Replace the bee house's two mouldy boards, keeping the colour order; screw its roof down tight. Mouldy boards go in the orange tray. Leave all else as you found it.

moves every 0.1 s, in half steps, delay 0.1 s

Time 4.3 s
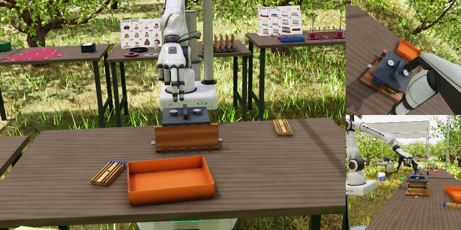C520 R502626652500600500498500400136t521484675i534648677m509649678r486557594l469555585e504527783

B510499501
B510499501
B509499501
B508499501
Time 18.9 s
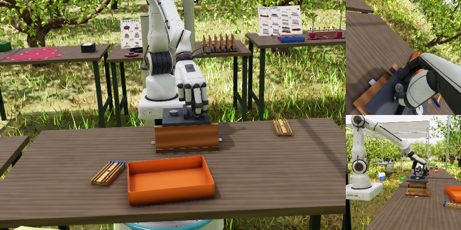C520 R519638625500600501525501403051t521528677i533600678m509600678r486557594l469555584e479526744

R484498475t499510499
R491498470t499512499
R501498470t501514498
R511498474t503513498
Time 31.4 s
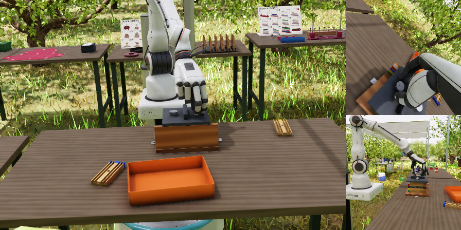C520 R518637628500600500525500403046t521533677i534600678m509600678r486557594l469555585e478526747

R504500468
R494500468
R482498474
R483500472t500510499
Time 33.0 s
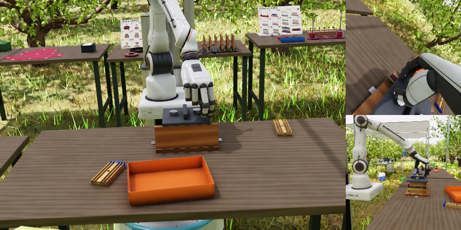C520 R524636622500600500525500403039t530541676i534600678m509600678r486557594l469555585e481527740

R465504514t488488501i500499500m500499500
R468502519t485491501
R479500527t488502499
R490498523t497505499
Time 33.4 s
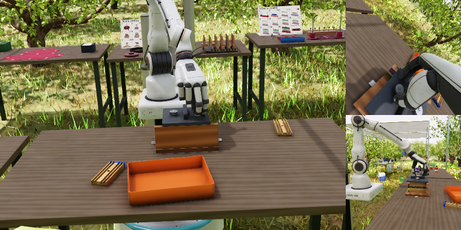C520 R519637625500600500524500403053t520526677i534599678m509600678r486557594l469555585e479526745

Rt502507499
Rt505506500
Rt504504500
Ri500497500m500498500
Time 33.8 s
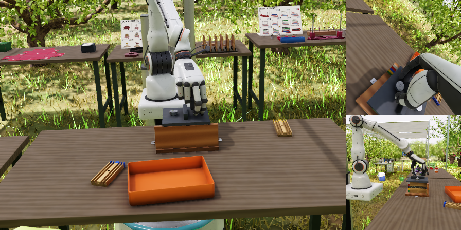C520 R518637628500600500525500403046t520533676i534599678m509599678r486557594l469555585e478526747

R500500502t501504500i500495500m500495500
R500502502t500504500
Rt500504500i500495500m500495500
R498500500t500504500i500495500m500495500
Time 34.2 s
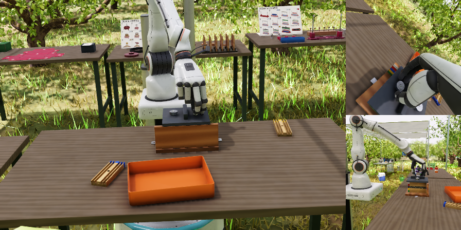C520 R518637628500600500525500403037t521537676i534595678m509595678r486557594l469555585e478526747

Rt500504500i500495500m500495500
R498500502500498500500t500504500i500495500m500495500
R498500502500488500500t500499500i500495500m500495500
R498498502500476500500i500495500m500495500
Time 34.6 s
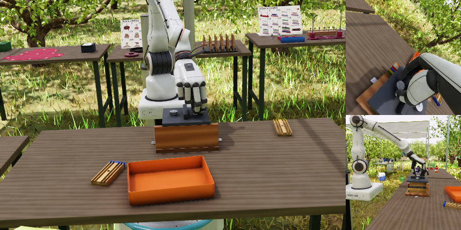C520 R518637628500600501527501404027t521540677i534588678m509589678r486557594l469555585e478526747

R498498500500470500500i500499500m500495500
R500498500500470500500m500495500
R500498502500470498500m500495500
R498500502500466498500m500495500
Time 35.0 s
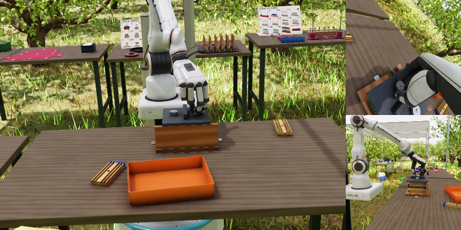C520 R518637628499600500547501412026t521538677i534587678m509583678r486557594l469555585e478526745

R498500502500460498500t500504499i499497499m500499499
R500498502500468498500t501511498i499494498m500497498r500501497l501501497
R500496502500486498500t501517496i499491497m499494496r500500496l501501496
R498488502t502516496i499490497m499493497r500500496
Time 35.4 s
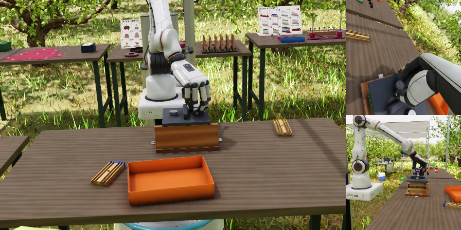C520 R518637628500600500566500425022t521541676i534587678m509581678r486557594l470555584e479527741

R498480502500500500500t502516496i498489497m499492497r500500496l501501496
R498476502m500493497r500500496
R500474502r500500496l501501497
R500480502r500501496l500501497
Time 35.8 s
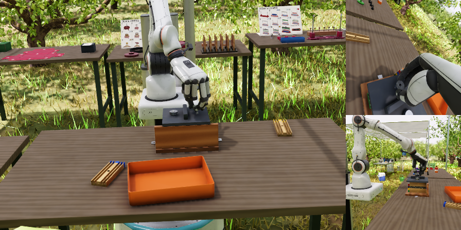C520 R518633628500600500567500426020t521542676i534586678m508580677r486557587l470557579e479526742

hold
R498498502r499501496l500501497
hold
Rr499501496l500501497
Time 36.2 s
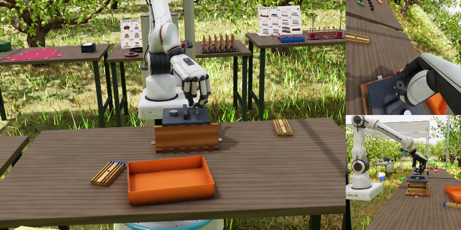C520 R518632628500600500567500426020t521542676i534586678m509579677r486558584l470558576e479526743

R501494494
R503490484500504500500
R508488465500508500500t503516496m500495498r500502499
R517490440500514500500
